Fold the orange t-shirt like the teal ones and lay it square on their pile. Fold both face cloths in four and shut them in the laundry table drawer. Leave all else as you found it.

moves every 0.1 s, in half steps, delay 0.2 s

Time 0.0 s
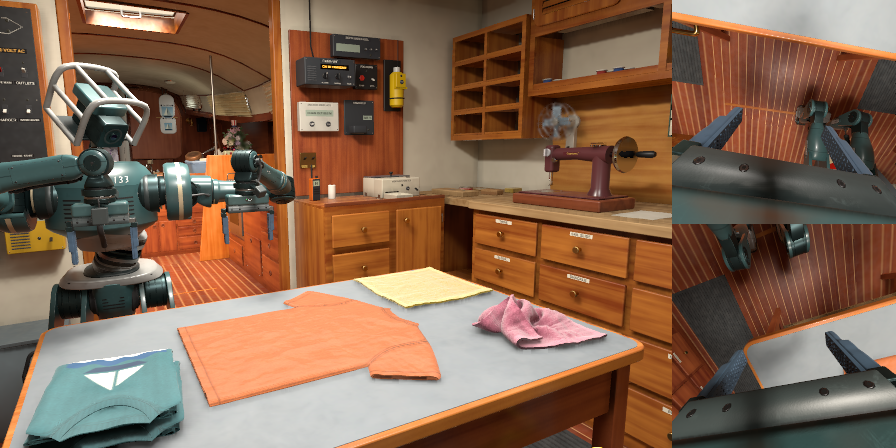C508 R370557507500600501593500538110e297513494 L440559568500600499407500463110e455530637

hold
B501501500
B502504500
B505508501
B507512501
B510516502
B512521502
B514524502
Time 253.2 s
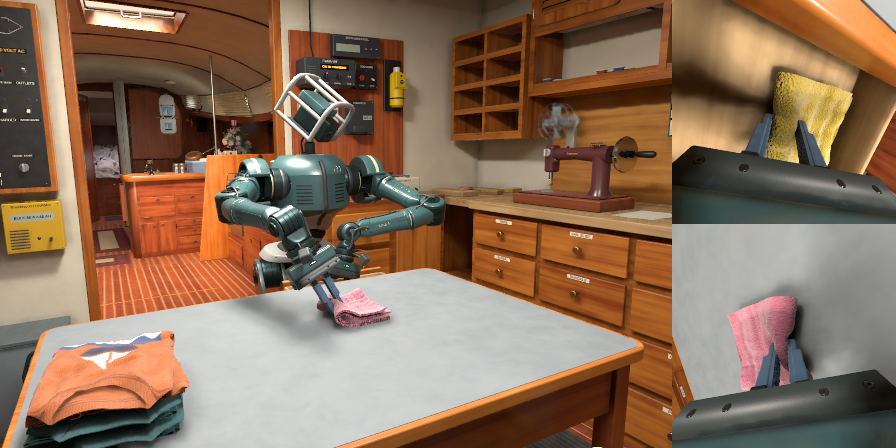C508 R500582493551586492419544461012e431534560 L498610583483594470416470455037e577548628

R502470507503500491500 L509498503505500491500
R501466509503500491500 L507482504
R501464511505500491500 L503464503
R503462516505500491500 L502454505
R502462518506500489500 L502452505
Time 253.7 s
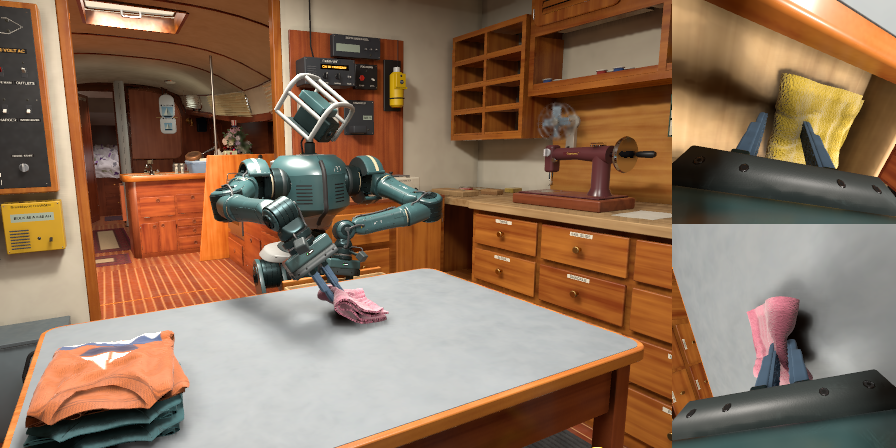C508 R500575495556583495422550462012e428532560 L500609584492596474413480454046e575545625

R502464520506500489500 L501452503
R501466522505500491500 L501454503
R500466525505500491500 L501452504e503468497
R497468528503500491500 L503454503
R495470534503500492500 L501472503
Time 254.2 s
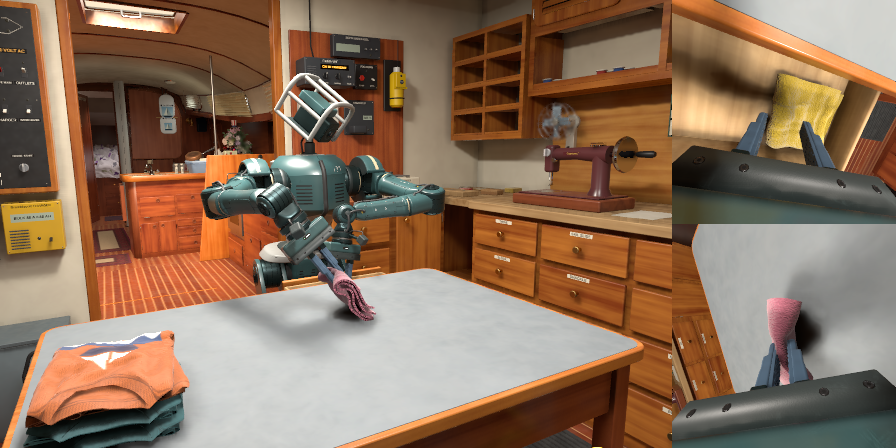C508 R501565500562578498427558464012e422530560 L500597586492596474413480454046e577539625

R493472540504500493500
R493472546504500493500
R491474550504500493500
R490474554503500491500e447492513
R488476553e451492515
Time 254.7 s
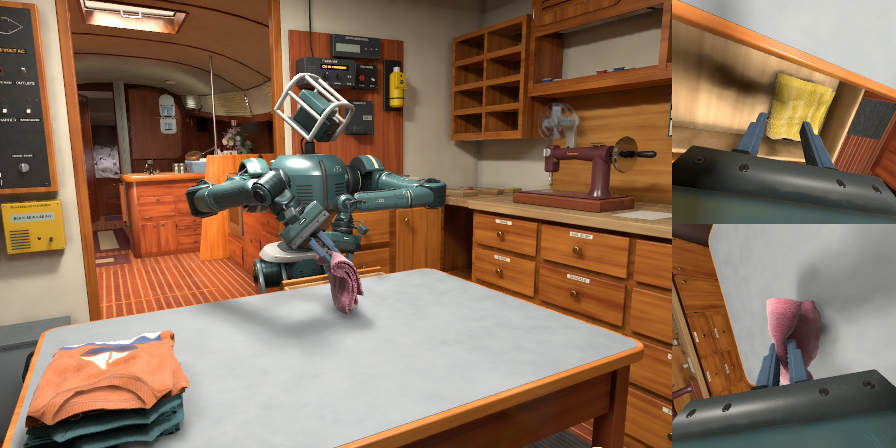C508 R499558509567574500430563466011e411529562 L501591586492596474413480454046e577535625

R492486535504498495500
hold
R502502501
hold
hold
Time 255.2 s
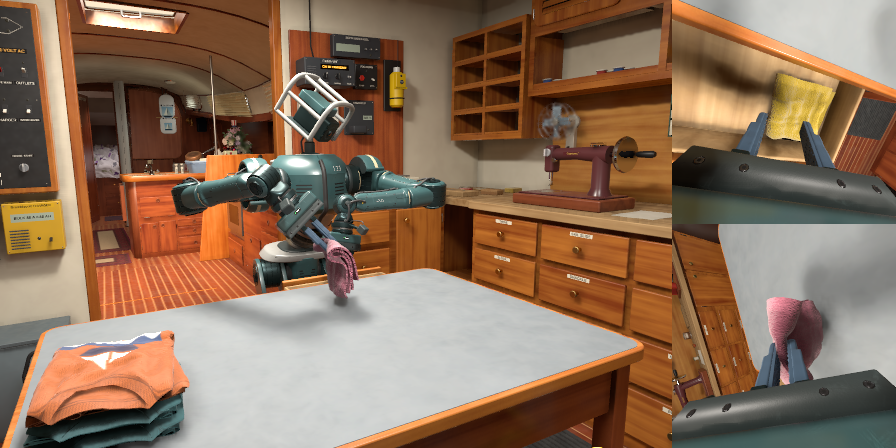C508 R497553519570571502433567468011e402529564 L501591586492596474413480454046e577535625

hold
hold
hold
hold
hold
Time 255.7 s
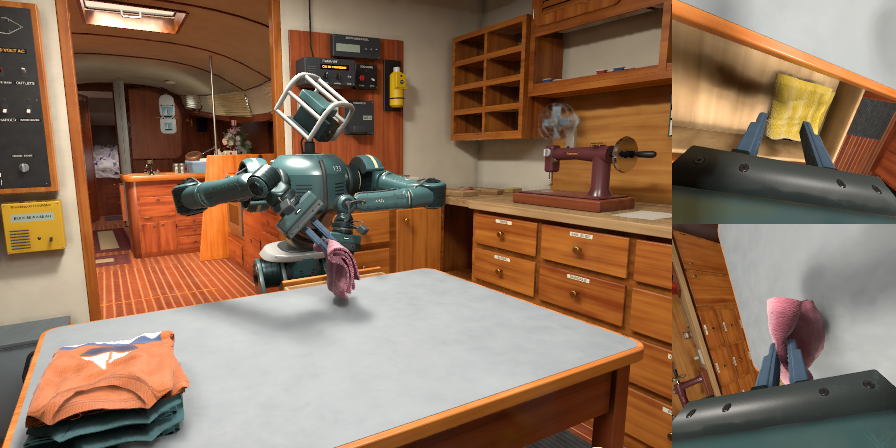C508 R497553519570571502433567467011e402529564 L501591586492596474413480454046e577535625

hold
hold
hold
hold
hold
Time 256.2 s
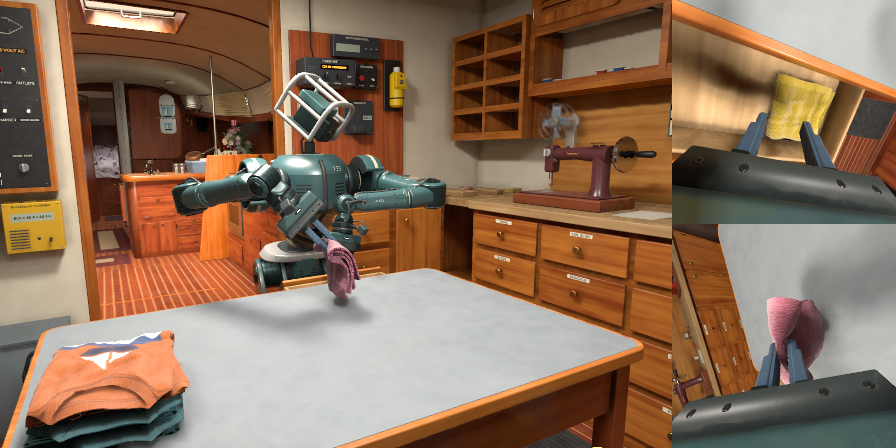C508 R497553519570571502433567467011e402529564 L501591586492596474413480454046e577535625

hold
hold
L513476505503500499500
L528454510504502499500
L540444512504502501500
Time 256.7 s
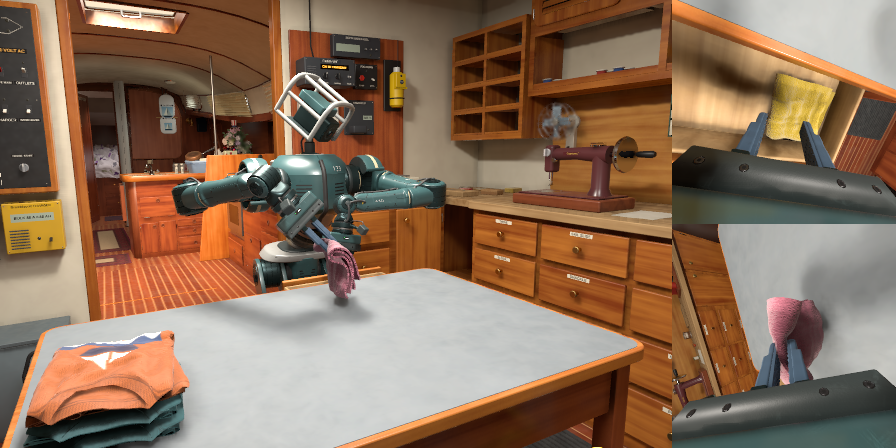C508 R497553519570571502433567467011e402529564 L501591586492596474413480454046e577535625

L543448511506500502500
L545456509506500500500
L545464511
R504498506 L551472511
R510498514 L554476510502500501503
